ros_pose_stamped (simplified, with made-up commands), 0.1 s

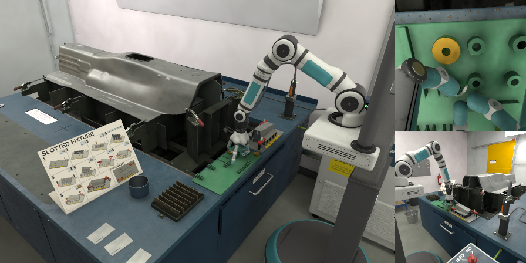R 534 94 25, 0 0 -100, -83 -55 0, 15, tips 0 -16 133, 113 -37 129, 9 12 133, -9 13 133, -112 -37 129. Base. Camera -166 1357 996, 54 -68 -50, -78 -62 0
pose: {position: {x: 0.5341, y: 0.0943, z: 0.0245}, orientation: {x: -0.881, y: 0.472, z: -0.001, w: 0.001}}
gripper: {position: 0.0153}
thumb: {thumb_x: 0.0000, thumb_y: -0.0157, thumb_z: 0.1327}
index: {index_x: 0.1133, index_y: -0.0366, index_z: 0.1288}
middle: {middle_x: 0.0095, middle_y: 0.0123, middle_z: 0.1325}
ring: {ring_x: -0.0093, ring_y: 0.0127, ring_z: 0.1328}
little: {little_x: -0.1123, little_y: -0.0368, little_z: 0.1295}
base: {forward: 0.0000, left: 0.0000, turn_left: 0.000}

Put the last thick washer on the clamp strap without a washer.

pose: {position: {x: 0.5342, y: 0.0944, z: 0.0175}, orientation: {x: -0.881, y: 0.472, z: -0.002, w: 0.001}}
gripper: {position: 0.0157}
thumb: {thumb_x: 0.0000, thumb_y: -0.0159, thumb_z: 0.1326}
index: {index_x: 0.1133, index_y: -0.0366, index_z: 0.1289}
middle: {middle_x: 0.0094, middle_y: 0.0130, middle_z: 0.1329}
ring: {ring_x: -0.0092, ring_y: 0.0127, ring_z: 0.1328}
little: {little_x: -0.1125, little_y: -0.0369, little_z: 0.1294}
